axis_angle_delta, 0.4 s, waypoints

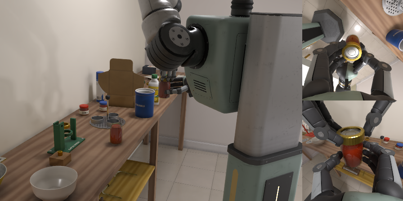R 454 -6 224, 30 93 -20, 95 -31 1, 47, tips 0 -33 144, 23 32 147, 0 32 147, -23 32 146. L 459 0 284, -3 0 -100, 98 -20 -3, 46, tips 0 30 144, 23 -25 146, 0 -33 146, -23 -24 146. Base. Camera -691 735 590, 83 -48 -29, -49 -87 4

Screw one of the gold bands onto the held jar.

right position: 0.0 0.0 0.1; rotation: 0.44 -0.40 0.80 0.1; gripper: 3.2; thumb: 0.0 3.2 -1.1; index: 0.0 -1.7 -0.4; middle: 0.0 -1.8 -0.5; ring: 0.0 -1.8 -0.4
left position: -0.2 -0.1 -0.1; rotation: 0.00 0.02 -1.00 47.1; gripper: 3.1; thumb: 0.0 -3.0 -1.1; index: 0.0 1.2 -0.3; middle: 0.0 2.6 -0.8; ring: 0.0 1.1 -0.3
base: 0.0 0.0 0.0
